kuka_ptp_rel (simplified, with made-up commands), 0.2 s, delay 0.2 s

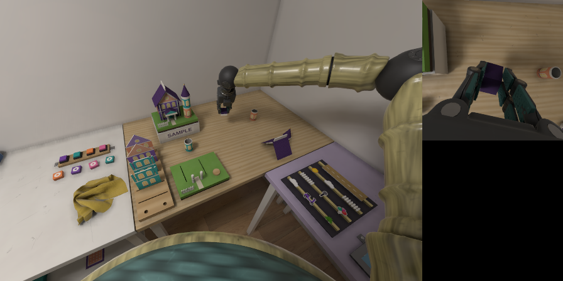R joints 110 26 67 96 83 62 64, 862 -1 143, 43 6 -90, 16 -99 1, 34. Torso joints 589. Base. Head 5 45. Camera 132 7 620, 71 6 -70, 8 -100 0

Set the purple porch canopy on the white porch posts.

PTP_REL {A1 -0.49, A2 2.12, A3 1.68, A4 3.15, A5 1.34, A6 -1.32, A7 -7.38}
GRIP(25.0)
